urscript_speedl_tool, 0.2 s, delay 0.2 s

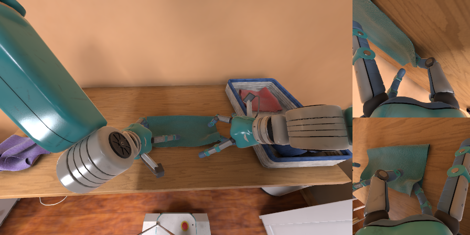R 126 328 230, -51 72 46, 54 69 -48, 26, tips 0 -30 123, 98 0 106, 0 9 123, -97 0 107. L -93 327 217, 6 75 66, 1 66 -75, 26, tips 0 12 123, 98 0 107, 0 -28 123, -99 0 106. Base. Head 0 48. Camera 354, 0 74 67, 100 0 0

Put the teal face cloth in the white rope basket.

speedl(in_tool([-0.001, 0.029, -0.035, 0.00, 0.00, 0.00]), a=5) # right
rq_move(203) # right
set_thumb([0.000, 0.000, 0.000]) # right
set_index([0.000, 0.000, 0.000]) # right
set_middle([0.000, 0.000, 0.000]) # right
set_ring([0.000, 0.000, 0.000]) # right
speedl(in_tool([0.000, 0.030, -0.035, 0.00, 0.00, 0.00]), a=5) # left
rq_move(200) # left
set_thumb([0.000, 0.000, 0.000]) # left
set_index([0.000, 0.000, 0.000]) # left
set_middle([0.000, 0.000, 0.000]) # left
set_ring([0.000, 0.000, 0.000]) # left
set_base([0.000, 0.000, 0.00])
set_head([0.00, 0.00])
